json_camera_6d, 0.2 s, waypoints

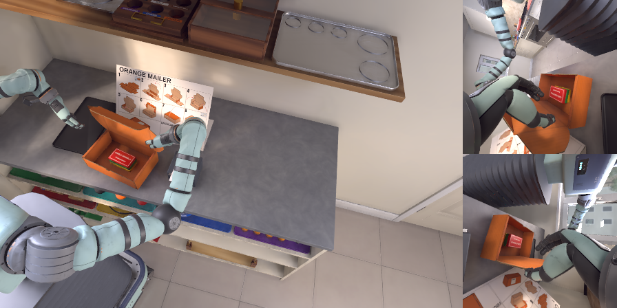R -262 -45 1043, -33 -5 94, -91 27 -31, 40, tips 13 13 104, 18 65 105, 3 66 105. L -594 -124 1098, 26 33 91, -62 -66 42, 40, tips 13 -13 104, 17 -65 106, 4 -66 105. Base. Camera 1967, 9 -53 -84
{"right": {"position": [-0.262, -0.045, 1.043], "rotation": [0.236, 0.962, 0.138, -0.913, 0.268, -0.308], "gripper": 0.040, "thumb": [0.013, 0.013, 0.104], "index": [0.018, 0.065, 0.105], "middle": [0.003, 0.066, 0.105]}, "left": {"position": [-0.594, -0.124, 1.098], "rotation": [-0.737, 0.675, -0.033, -0.624, -0.661, 0.417], "gripper": 0.040, "thumb": [0.013, -0.013, 0.104], "index": [0.017, -0.065, 0.106], "middle": [0.004, -0.066, 0.105]}, "base": [0.000, 0.000, 0.000]}

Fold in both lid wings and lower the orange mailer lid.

{"right": {"position": [-0.262, -0.045, 1.043], "rotation": [0.235, 0.962, 0.138, -0.913, 0.268, -0.309], "gripper": 0.040, "thumb": [0.013, 0.013, 0.104], "index": [0.018, 0.065, 0.105], "middle": [0.003, 0.066, 0.106]}, "left": {"position": [-0.591, -0.162, 1.104], "rotation": [-0.815, 0.556, 0.164, -0.412, -0.754, 0.511], "gripper": 0.040, "thumb": [0.013, -0.012, 0.104], "index": [0.017, -0.065, 0.106], "middle": [0.004, -0.066, 0.105]}, "base": [0.000, 0.000, 0.000]}
